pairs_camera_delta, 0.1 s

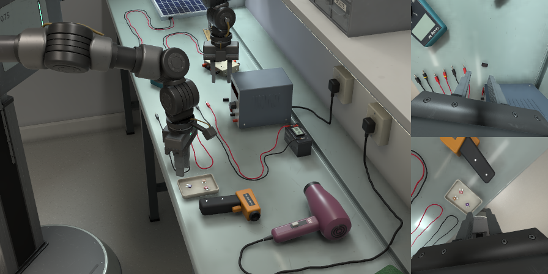R -58 78 1606, 2 83 55, -32 53 -79, 28. L 51 -187 2025, 2 88 48, 100 1 -6, 38. Camera 1051, -2 -83 -55

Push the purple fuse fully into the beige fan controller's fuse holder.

R: position x=+12 y=+17 z=+33 rotation rx=+0.0 ry=+1.7 rz=+1.2 | L: position x=+8 y=+19 z=+15 rotation rx=+0.0 ry=-0.7 rz=-0.4
